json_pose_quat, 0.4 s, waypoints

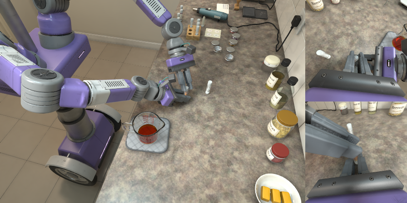R 667 -15 22, 73 46 -50, 54 -84 1, 15. L 667 -15 77, 42 -54 -73, -81 -59 -2, 15. Camera 702 -574 664, -19 60 -77, 96 27 -3
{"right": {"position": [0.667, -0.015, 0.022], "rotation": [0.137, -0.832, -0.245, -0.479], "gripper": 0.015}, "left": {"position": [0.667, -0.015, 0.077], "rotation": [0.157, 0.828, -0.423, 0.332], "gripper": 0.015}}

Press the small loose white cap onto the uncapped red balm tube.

{"right": {"position": [0.667, -0.013, 0.023], "rotation": [0.141, -0.831, -0.247, -0.478], "gripper": 0.000}, "left": {"position": [0.667, -0.014, 0.063], "rotation": [0.208, 0.768, -0.521, 0.310], "gripper": 0.005}}
